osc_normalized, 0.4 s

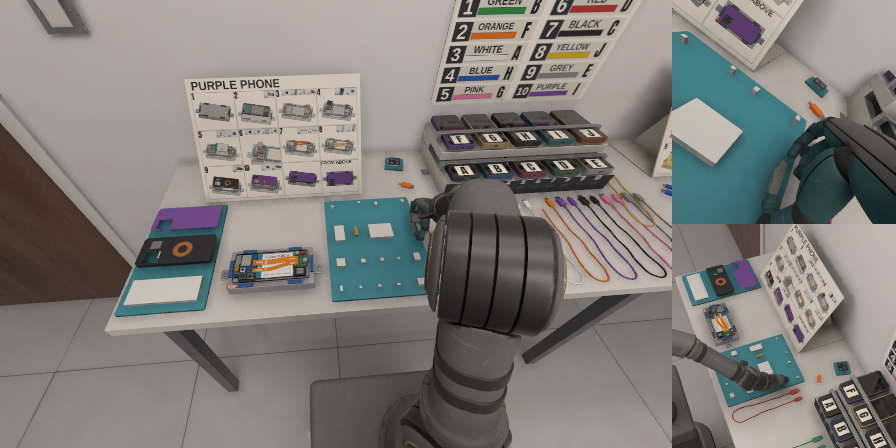R 476 -77 14, 0 18 -98, 100 -7 -1, 28, tips 13 11 90, 13 68 92, 5 36 62. Base. Head -5 48. Camera 18 152 555, 67 -6 -74, -9 -100 0

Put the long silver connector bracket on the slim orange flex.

[0.002, 0.000, -0.004, 0.000, 0.000, 0.000, 0.42, 0.007, 0.032, 0.000, 0.007, -0.032, 0.000, 0.000, 0.000, 0.000, 0.000, 0.000, 0.000, 0.000, 0.000]
